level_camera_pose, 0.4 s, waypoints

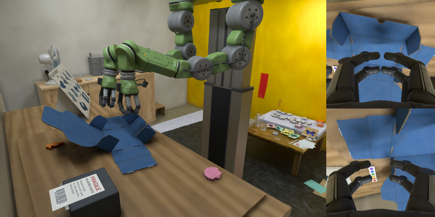R -283 331 950, -19 96 -21, 42 -11 -90, 39, tips 19 -27 131, 18 27 131, -18 27 130, -18 -28 130. L -152 320 824, -5 100 -4, 54 -1 -84, 7, tips 18 14 130, 18 -9 130, -18 -9 130, -18 9 130. Base. Camera 442, -1 34 94, 100 2 0
R429583488481596479542489410039t500500500i500500500m500500500r500500500 L462580456495600496554499416007t500500500i500500500m500500500r500500500 B500500500

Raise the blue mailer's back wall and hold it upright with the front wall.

R430583486481596480542489410039 L462580455495600497554500416005t500497501i500498500m500498500r500502500 B530557406
